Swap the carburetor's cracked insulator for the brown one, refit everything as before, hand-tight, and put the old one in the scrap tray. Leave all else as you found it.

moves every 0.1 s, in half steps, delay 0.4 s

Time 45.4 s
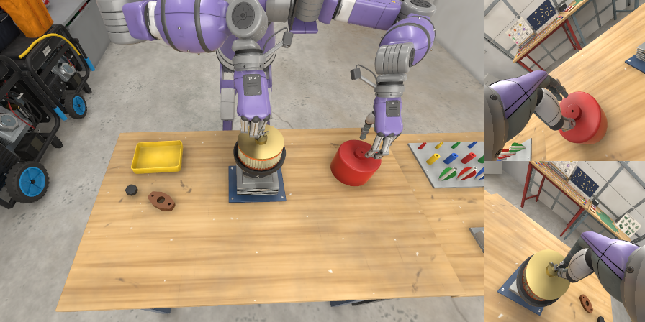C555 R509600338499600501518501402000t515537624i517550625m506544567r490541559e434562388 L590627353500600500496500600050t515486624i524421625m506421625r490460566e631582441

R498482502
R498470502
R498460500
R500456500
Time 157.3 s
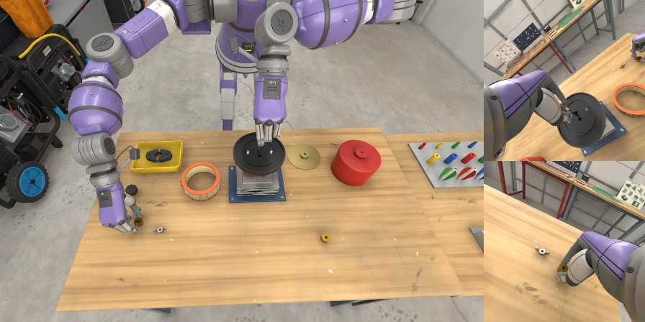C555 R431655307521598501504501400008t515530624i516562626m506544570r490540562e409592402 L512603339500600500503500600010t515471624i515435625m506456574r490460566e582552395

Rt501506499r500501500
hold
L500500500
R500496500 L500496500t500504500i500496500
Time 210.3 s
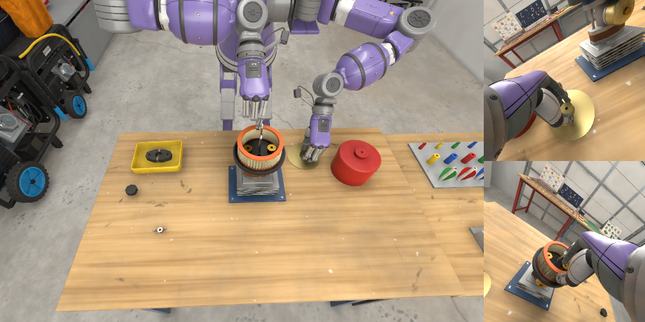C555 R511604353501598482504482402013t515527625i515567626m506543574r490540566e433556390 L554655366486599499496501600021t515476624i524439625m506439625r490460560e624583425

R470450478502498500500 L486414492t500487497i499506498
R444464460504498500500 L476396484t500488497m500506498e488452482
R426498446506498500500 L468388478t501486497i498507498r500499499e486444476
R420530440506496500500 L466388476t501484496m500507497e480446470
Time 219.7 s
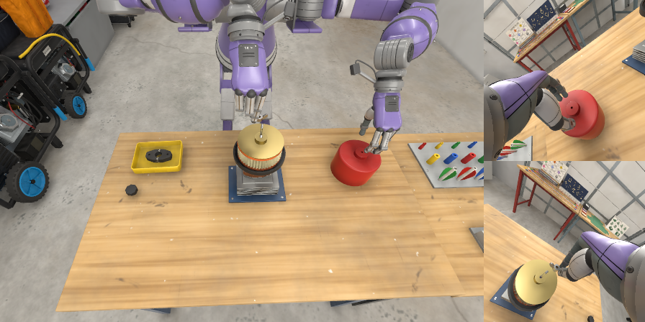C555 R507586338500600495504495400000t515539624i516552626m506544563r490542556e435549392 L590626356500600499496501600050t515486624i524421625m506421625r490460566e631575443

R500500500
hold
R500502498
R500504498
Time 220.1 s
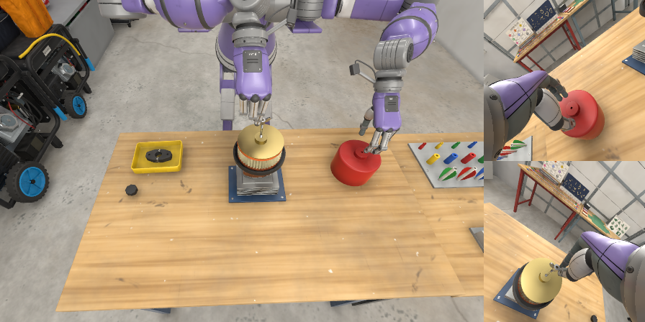C555 R509589339500600495504495400000t515539624i516552626m506544563r490542556e436550391 L589626356500600500496500600050t515486624i524421625m506421625r490460566e631575443

R502508498
R500510498
R500510500
R500510500
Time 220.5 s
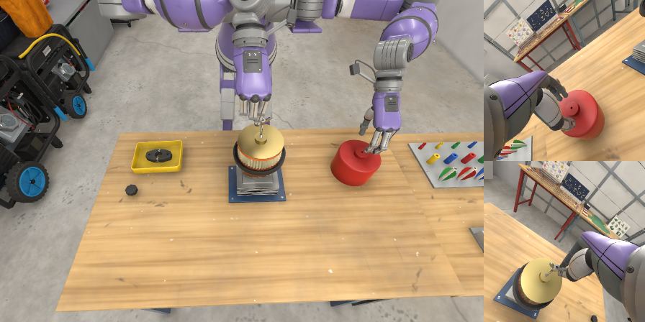C555 R509590339500600495505495400000t515539624i516552626m506544563r490542556e436550391 L589626356500600500496500600050t515486624i524421625m506421625r490460566e631575443

hold
hold
R500500500498502500500
hold
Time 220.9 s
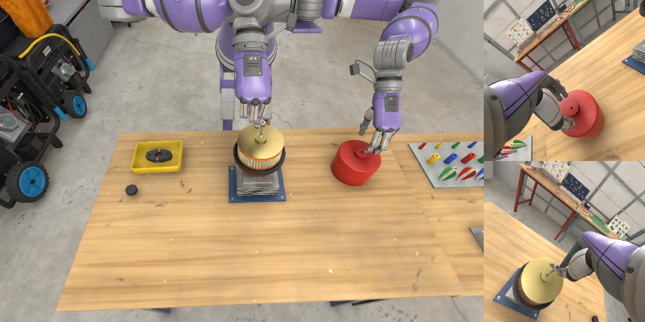C555 R509591339500600495505495400000t515539624i516552626m506544563r490542556e436551391 L589626356500600500496500600050t515486624i524421625m506421625r490460566e631575443

hold
R500520500e498502500
R500540500e494510498 Le500492498
R498544498
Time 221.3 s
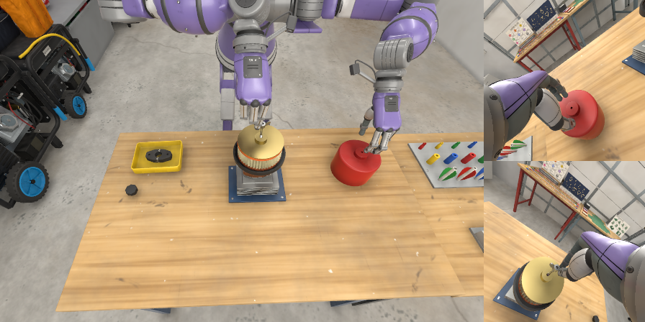C555 R509592339500600494504494400000t515539624i516552626m506544563r490542556e436552391 L589626356500600500496500600050t515486624i524421625m506421625r490460566e631575443

R500534498
R500520500
Rt503513496i502488496m500501500r500501500
hold
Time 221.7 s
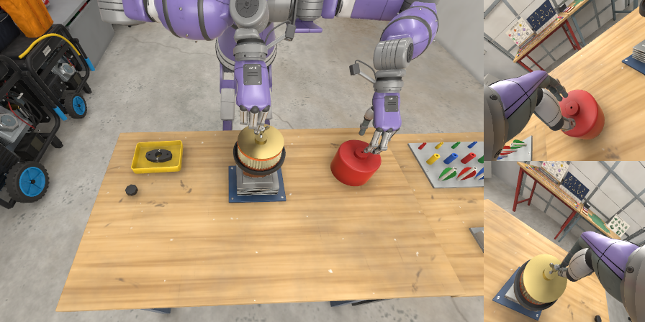C555 R509597339500600494504494400000t515539624i516552626m506544563r490542556e436552391 L589626356500600500496500600050t515486624i524421625m506421625r490460566e631574443

hold
Rt503510497i502491497
Rt501504499i501497499
Rt500500499i500501500
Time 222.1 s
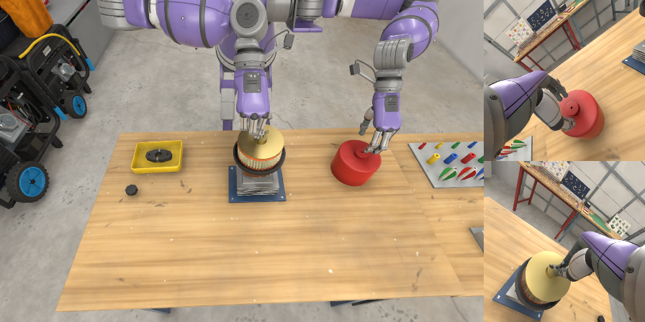C555 R509600339500600494504494400000t514539624i517552626m506545563r490543556e436555390 L589626356500600500496500600050t515486624i524421625m506421625r490460566e631574443

Rt500499500i499502500
Rt500499499i499503500
Rt500498500i499504500
Rt500495500i499509500m500499502r500499501
Rt500489500i498518499m500499505r500498505
Rt501486500i499521497m500500506r500499505
Rt500483500i499519499m500500503r500499505
Rt501483500i500516501m500498504r500499505
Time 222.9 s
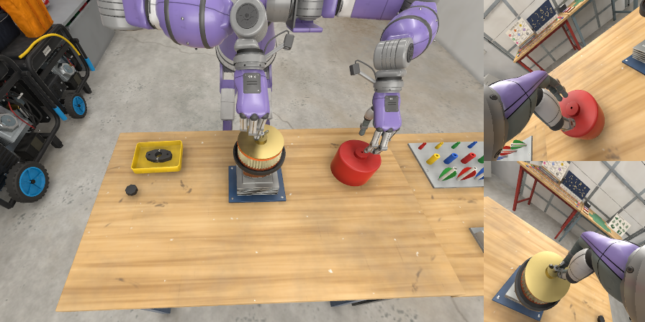C555 R509601338500600494504494400000t514535624i516552626m506545563r490543556e436555390 L589626356500600500496500600050t515486624i524421625m506421625r490460566e631574443

Rt500487500i500511501m500499505r500499505
Rt500493500
Rm500501503
hold
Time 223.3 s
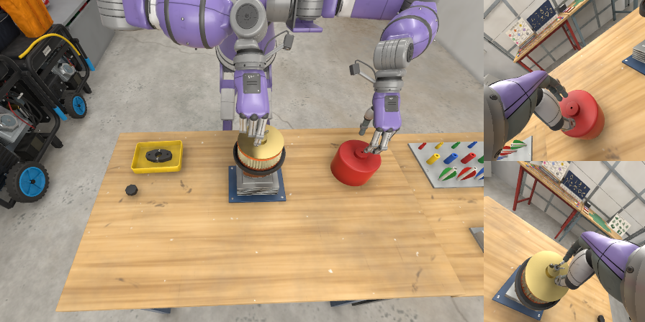C555 R509601339500600494504494400026t515519625i515575624m506545569r490541562e435555390 L589626356500600500496500600050t515486624i524421625m506421625r490460566e631574443

Rm500500501
hold
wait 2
R502500500502500500500
R506500502
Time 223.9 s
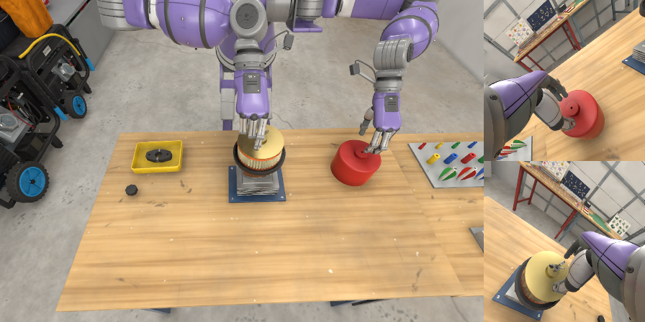C555 R509601339500600494504494400040t515509625i515584625m506544574r490541566e435555390 L589626356500600500496500600050t515486624i524421625m506421625r490460566e631574443

R508500502504500500500
R506500502504500500500
R506500500504500500500
R506500498
R506500496504500500500
R506500494
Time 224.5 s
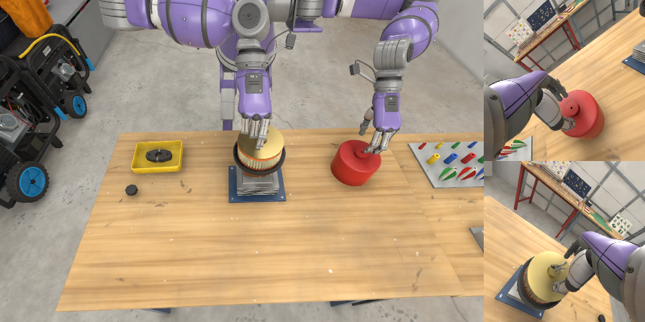C555 R510601339500600495504496400040t515509625i515584625m506544574r490541566e436555390 L589626356500600500496500600050t515486624i524421625m506421625r490460566e631574443

R508500494504500500500
R508500492
R504500492
R504500492
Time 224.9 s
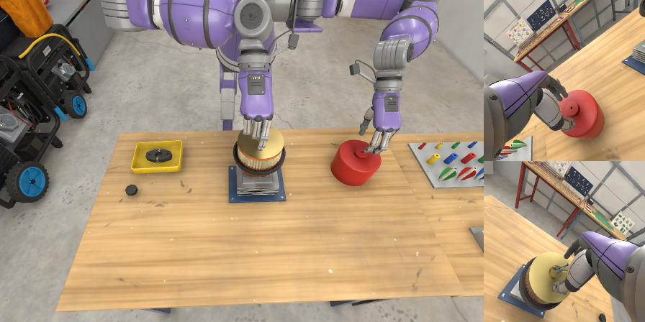C555 R511601339500600499504499400040t515509625i515584625m506544574r490541566e438555389 L589626356500600500496500600050t515486624i524421625m506421625r490460566e631574443

R514500488
R526500482
R526500474
R520500466
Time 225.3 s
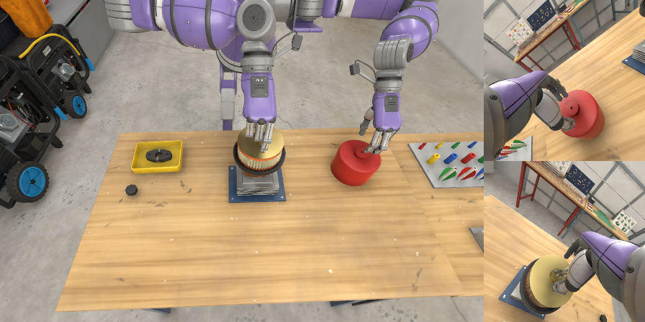C555 R512601337500600500504500400040t515509625i515584625m506544574r490541566e440555388 L589626356500600500496500600050t515486624i524421625m506421625r490460566e631574443

R504500460
R492500462t501503500
R480500470t501505500e492500502
R470502480t500506500e480500504
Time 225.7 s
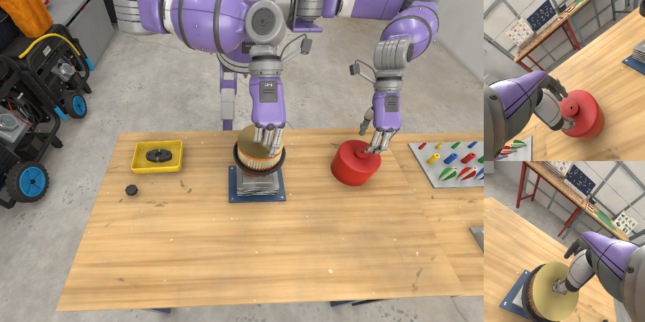C555 R517601333500600500504500400041t514508625i515584625m506544574r490541566e445556387 L589626356500600500496500600050t515486624i524421625m506421625r490460566e631574443

R464500492t499506500e470500506
R462500506t498505499e462502508
R468500520e464494510
R478502530t496501500
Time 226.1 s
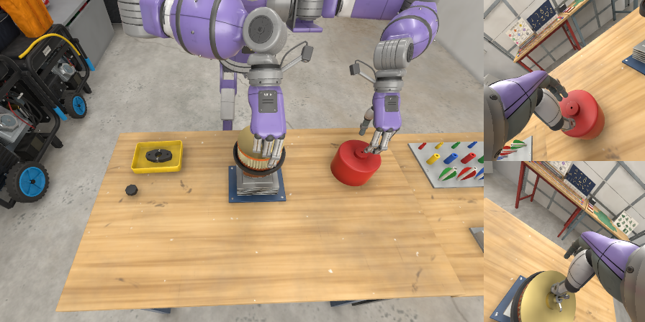C555 R515601326500600500504500400043t517506624i515584625m506544574r490541566e447557386 L589626356500600500496500600050t515486624i524421625m506421625r490460566e631574443

R494502536t495498500
R508502536502498500500t496496500
R520500530t497494500
R530500520t499492500
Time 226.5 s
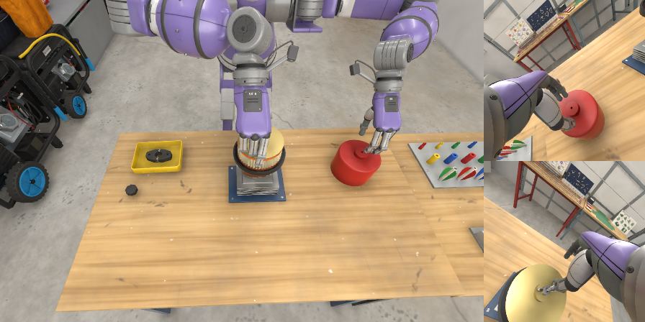C555 R509601328500600499503499400034t518515624i515584625m506544574r490541566e441557388 L589626356500600500496500600050t515486624i524421625m506421625r490460566e631574443

R536500506t501492501 L500500500
R538500494t503493501
R532500480t505495501
R522500470
